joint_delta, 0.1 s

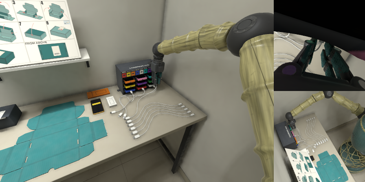R joints 123 12 35 67 -38 -70 2, 925 -114 89, -2 -1 -100, 45 -89 0, 22. Torso joints 485. Base. Camera 139 3 532, 83 3 -56, 3 -100 0

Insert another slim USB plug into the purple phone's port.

R520510497522501500503500 B500500500
